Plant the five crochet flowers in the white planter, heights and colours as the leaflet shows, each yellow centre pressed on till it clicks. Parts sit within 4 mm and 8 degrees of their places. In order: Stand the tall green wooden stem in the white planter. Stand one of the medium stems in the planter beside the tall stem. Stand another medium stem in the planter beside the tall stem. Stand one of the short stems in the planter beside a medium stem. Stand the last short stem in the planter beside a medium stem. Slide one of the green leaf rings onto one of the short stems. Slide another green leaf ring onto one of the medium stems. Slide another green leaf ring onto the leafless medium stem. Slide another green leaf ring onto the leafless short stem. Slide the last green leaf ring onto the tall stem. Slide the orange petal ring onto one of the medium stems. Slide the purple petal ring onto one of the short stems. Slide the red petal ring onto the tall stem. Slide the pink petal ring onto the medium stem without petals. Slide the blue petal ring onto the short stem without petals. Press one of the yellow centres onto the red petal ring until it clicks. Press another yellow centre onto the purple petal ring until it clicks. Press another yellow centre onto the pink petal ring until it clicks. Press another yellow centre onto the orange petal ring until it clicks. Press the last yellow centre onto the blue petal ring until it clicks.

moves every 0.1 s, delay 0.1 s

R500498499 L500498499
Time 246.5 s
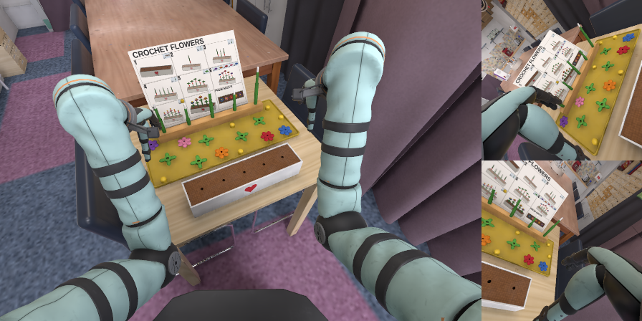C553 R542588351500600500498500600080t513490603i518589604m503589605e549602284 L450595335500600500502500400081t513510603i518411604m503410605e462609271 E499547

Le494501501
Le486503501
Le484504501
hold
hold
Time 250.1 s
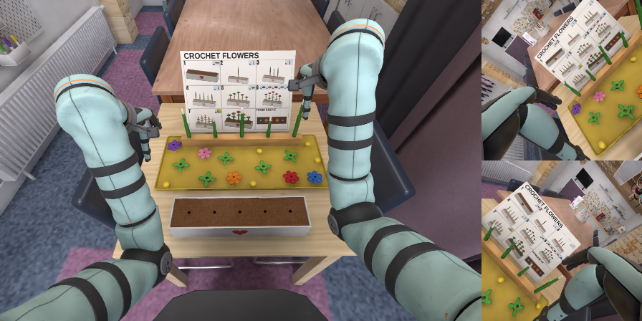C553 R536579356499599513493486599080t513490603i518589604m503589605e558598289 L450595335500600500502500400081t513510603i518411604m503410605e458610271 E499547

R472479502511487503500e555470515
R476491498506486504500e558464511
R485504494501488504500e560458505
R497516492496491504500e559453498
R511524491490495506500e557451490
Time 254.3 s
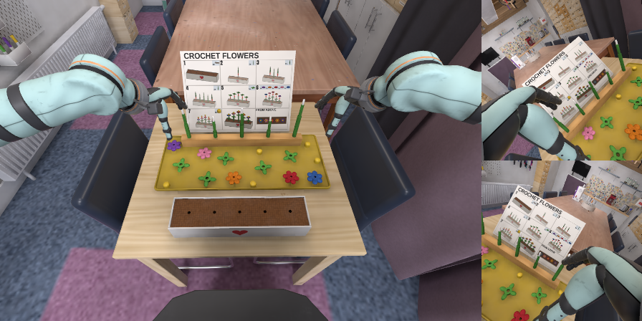C553 R553591350466594499498500600080t513490603i518589604m503590605e623544276 L460591347525597503485507401081t513510603i518411604m503410605e387555280 E499547

L467501501494488492500e487479483
L478499500497492495500e493487489
L489498499499496498500
L497499499
hold
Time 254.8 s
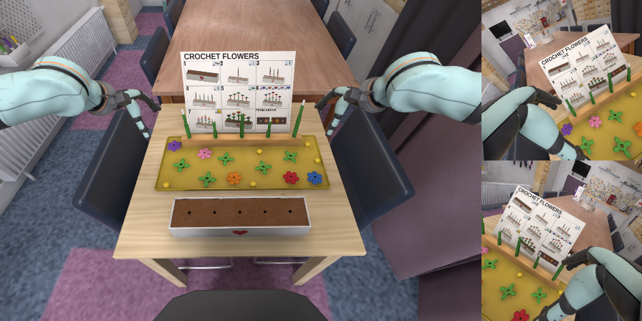C553 R553591350466594499498500600080t513490603i518589604m503590605e623544276 L448592348534594501502500400081t513510603i518411604m503410605e380544272 E499547

hold
hold
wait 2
L501497498
L501497497
L500498498
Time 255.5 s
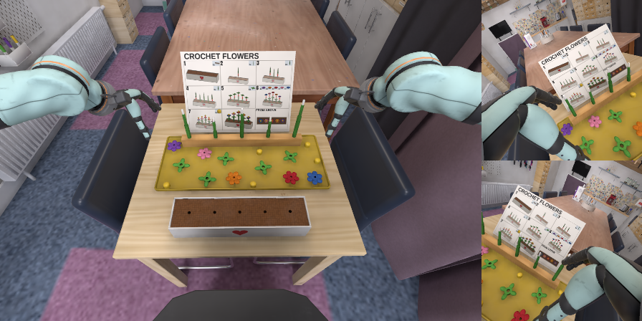C553 R553591350466594499498500600080t513490603i518589604m503590605e623544276 L448591348534594501502500400081t513510603i518411604m503410605e380544272 E499547

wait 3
R500498498 L500498499
R500497498e500503501 L500497499e500502502
Re500505502 Le500504502
Re501507502 Le499506502
Re501507502 Le499506502
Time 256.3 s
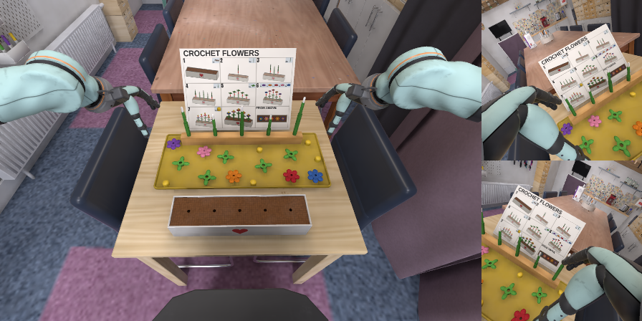C553 R553589349466594499498500600080t513490603i518589604m503590605e623543275 L448589347534594501502500400081t513510603i518411604m503410605e380543271 E499547

R500497499e501509502 L500498498e499509502
Re501508502 Le499509502
Re501510503 L500497498e499511503
Re501513504 Le499513504
Re501514504 Le499513504
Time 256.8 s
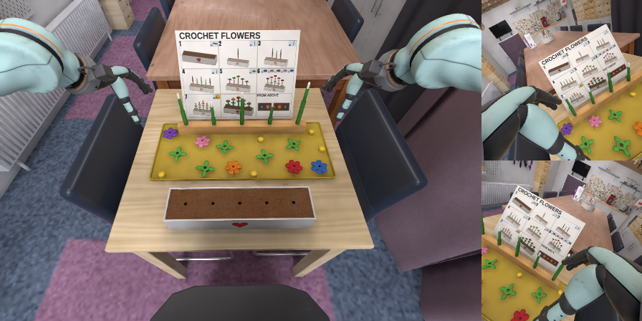C555 R553579344466594499498500600080t513490603i518589604m503590605e624537271 L448579342534594501502500400081t513510603i518411604m503410605e379537267 E499547

Re501515504 Le499514504
Re501514504 Le499514504
Re500513504 Le499514505
R500498498e499513504 Le501512504
Re500512505 L501499499e501512504
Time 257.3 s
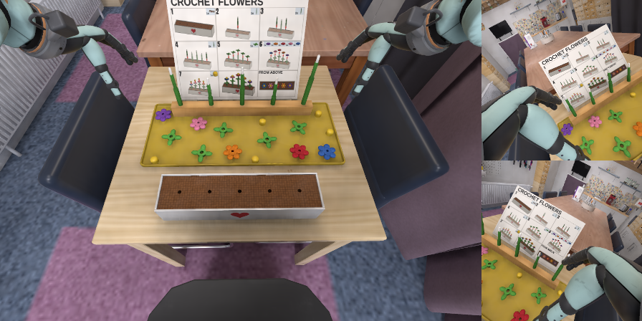C559 R553564337466594499498500600080t513490603i518589604m503590605e626530265 L448565335534594501502500400081t513510603i518411604m503410605e378531260 E499547

R500500499e499512505 L500500500e500512505
Re499511505 Le501511505
L500499499
R500499499e499505503 Le500506503
hold
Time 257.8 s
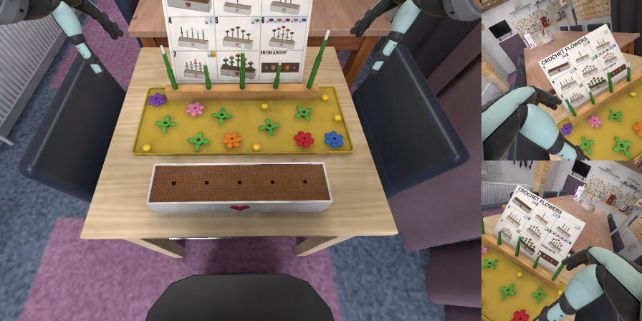C561 R553555332466594499498500600080t513490603i518589604m503590605e626526261 L448555329534594501502500400081t513510603i518411604m503410605e378526256 E499547

hold
hold
hold
hold
L500499499
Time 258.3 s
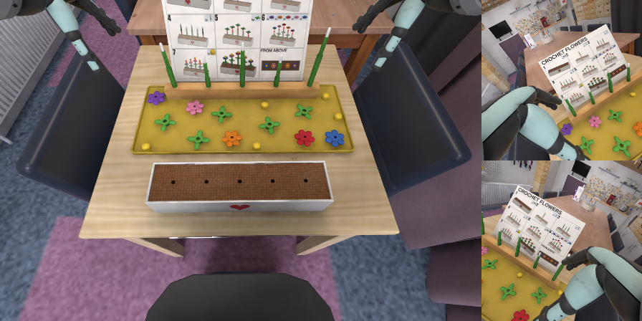C561 R553554331466594499498500600080t513490603i518589604m503590605e626525261 L448554329534594501502500400081t513510603i518411604m503410605e378525256 E499547

Li499500500m500507500
Li497500500m500525495
Li496500500m501545478
Li496500500m502543461
Li498500500m500526465
Lm500508480
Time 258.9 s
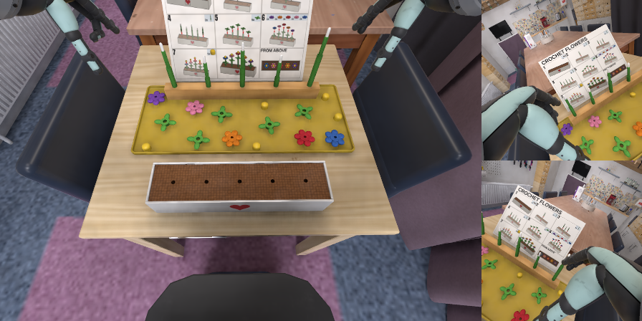C561 R553554331466594499498500600080t513490603i518589604m503590605e626525261 L448554329534594501502500400062t513510603i514412604m504459576e378525256 E499547

Lm501502492
hold
hold
Ri499500500m500493500
Ri497500500m500475495
Ri496500500m501455478
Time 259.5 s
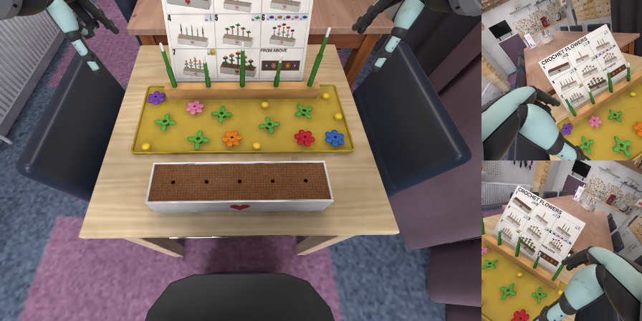C561 R553554331466594499498500600080t513490603i518589604m503588605e626525261 L448554329534594501502500400061t513511603i513411604m505463563e378525256 E499547

Ri496500500m502457461
Ri498500500m500474465
Rm501491478
hold
hold
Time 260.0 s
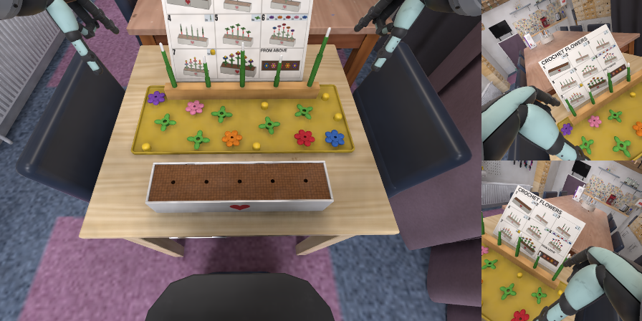C561 R553554331466594499498500600061t513489603i513588604m505537565e626525261 L448554329534594501502500400061t513511603i513411604m505463563e378525256 E499547

E500498
E501487
E503473
E503469
hold
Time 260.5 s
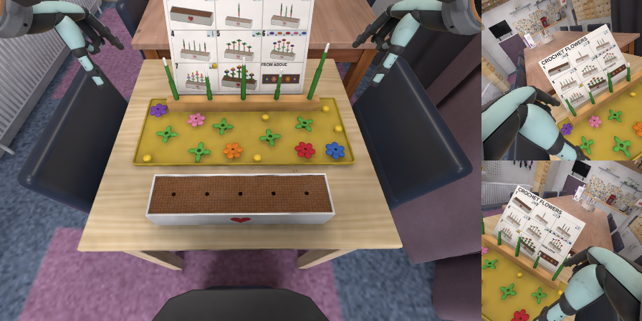C558 R554556330466594499499500600060t513490603i513589604m505536563e626526259 L449556328534594501501500400061t513511603i513411604m505463563e378527256 E500543

hold
hold
hold
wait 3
R501503502t500504501i499496501
R502509507500501501500t500510501i499490501
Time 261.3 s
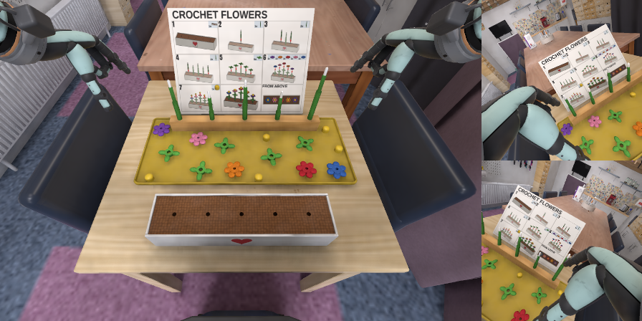C554 R554557329466594500499500600060t513490603i513589604m505536563e626528257 L449557328534594500501500400061t513511603i513411604m505463563e378528256 E500540

R503518514501503503500t500512501i500489501
R505526521501504504500t500513500i500488500
R506532527501505505500t500511500i500488500
R506536529501506505500t500512500i500488500
R506538530501506505500t500513500i500488500
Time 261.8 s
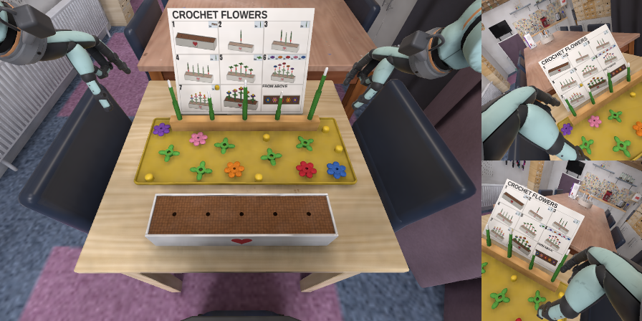C554 R556569339460592502505500600036t513505605i513572605m505536563e625534261 L449557328534594500501500400061t513511603i513411604m505463563e378528256 E500540

R507538530502506506500t500504500i500496500
R507537529502506506500t500503500i500496500m500500499
R507537530502506505500t500499500
R507537530502506505500t500503500i500496500
R506537529501506505500t500504500
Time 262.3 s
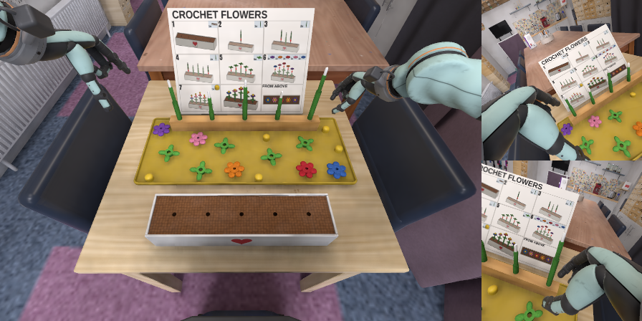C554 R559590356452587508515500599022t513515605i513562605m505536562e621548269 L449557327534594500501500400061t513511603i513411604m505463563e378528256 E500540

R506535527501506505500t500502500
R505530524502505505500t500506499i501494499m500500499
R504520517502504503500t500501500i500499500m500500501
R503512510501503501500t500505499i500495499m500500499
R501504504t499500500i499502500m500500501
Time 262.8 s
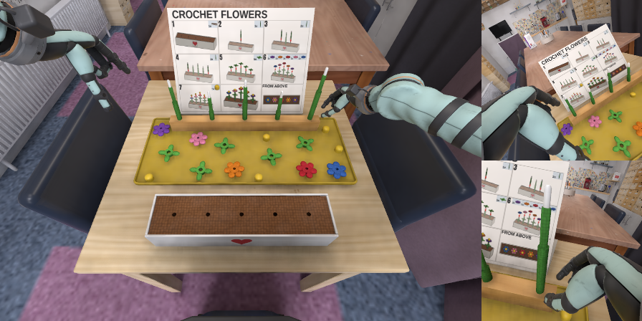C554 R562607370445582513524501597014t513520604i513557605m505536561e614560275 L449557327534594500501500400061t513511603i513411604m505463563e378528255 E500540

R499500500
hold
Rt500499500
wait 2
R501498499
hold
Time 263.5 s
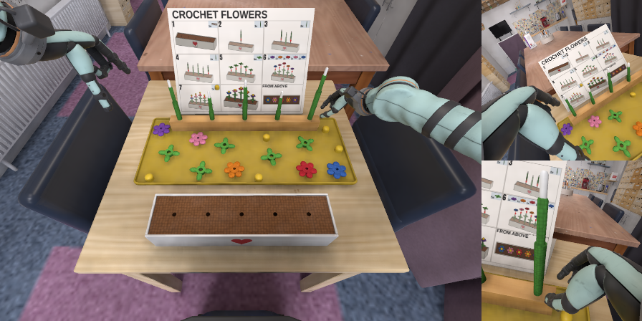C554 R562609371445582514525500597015t512520604i513558605m505536562e613562276 L449557327534594500501500400061t513511603i513411604m505463563e378528255 E500540

hold
R500498499
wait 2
R495500500500500501500
R490502500
R486504501500501501500
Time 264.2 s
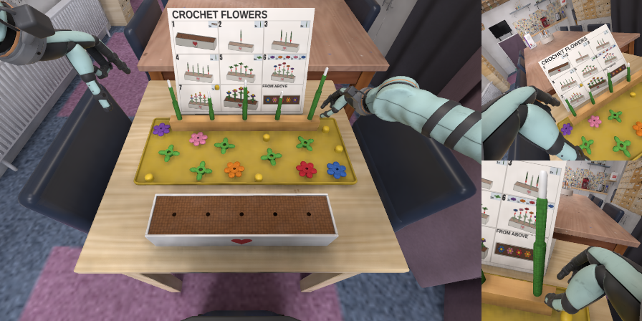C554 R562609372444582514525500597015t512519604i513558605m505536562e612562276 L449557327534594500501500400061t513511603i513411604m505463563e378528255 E500540

R485505502
R489504502
R493502500
R497500499
hold
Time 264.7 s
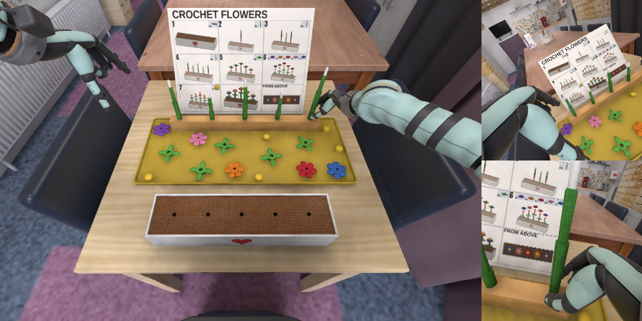C554 R556612373444582514525501597015t512519604i513558605m505536562e609565279 L449557327534594500501500400061t513511603i513411604m505463563e378528255 E500540

hold
Rt500502500i500498500 L500503503500499499500t500498501i499502501
Rt500508500i500493500 L499509507t500492501i499508501
Rt500503500i500496500 L498518514500497498500t500488501i500511501
Rt501505499i501496499m500500499 L499526521501496496500t500488501i500512501
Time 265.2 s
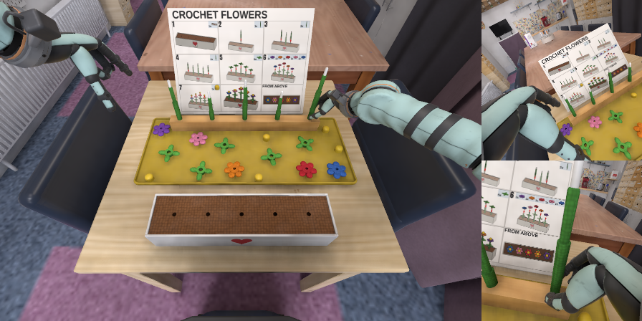C554 R555612373444582514526501597012t512522604i513556605m505536562e609565279 L449559329535594501502500400057t513509604i513414605m505463563e378529256 E500540

Rt500502500i500498500m499500500 L498532527501495495500i500512500
Rt500503501i500497501 L498536529501494494500t500495499i500512500
Rt500502501i500498501m500500501 L498537530502494494500t500497498i500511500
R500497499t500504500i500496500 L498537530502494495500t500493499i500511500
R500492499t500503499i500497499 L498537529502494495500t500490500i500505500
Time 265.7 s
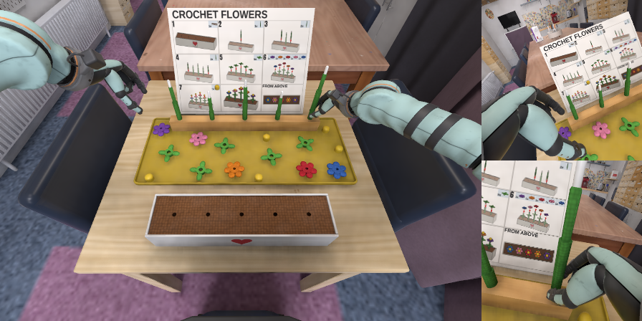C554 R555612373444582514526501597005t513526605i513552606m505536562e609565279 L448577344544590505511500401034t513495605i513434605m505463563e381540264 E500540

R500485498t501505498i501495498m500500498 L498537530502494495500t500489500i500504500
R500477498t500504498m500500497e502487502 L497537530502494495500t499500500i500503500
R499472497501499500500t500506499i501494499 L497537529501494494500t500497500i501508499m500500498
R492474488500496500500t500506499m500500497 L498535527501495495500t500497500i500501500m499500500
R485479477500491500500m500500497 L498530524502495496500t500495500
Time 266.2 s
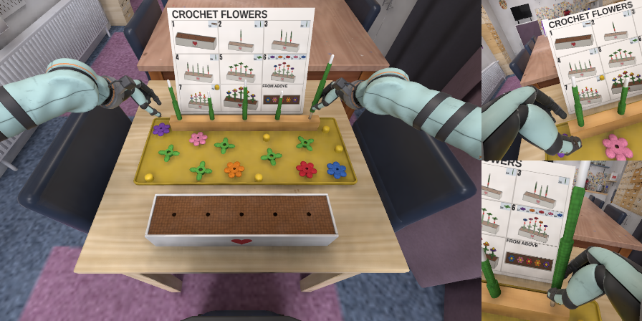C554 R555604373444581515525500597004t513527604i513551605m505536560e611560278 L447598361552585511521499402021t513487605i513442605m506463562e387555272 E500540

R479483467500487500500i501494498 L499520517502496497500t500498500i500498500m500500501
R474487460500485500500t501507498i501493497m500500498 L500511510t500497500i500498500
R471489457500484500500m500500498 L500504504501498499500
R471489457499483501500i501493498m500500498 L500500500
R471489457499483501500m500500498 L499499499
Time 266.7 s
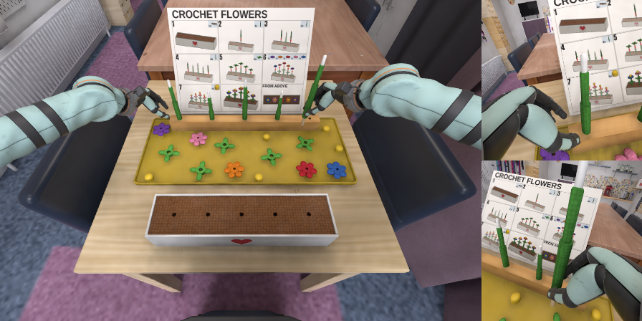C554 R543596355443582502503499600003t513527605i513550605m505537557e617555274 L447609370555582514526499404017t513481605i513441605m505463563e393563276 E500540

R471490457499483500500m500501498
R471490457499483500500
R471489457499483501500
R472491459499482501500
R473493462500481500500
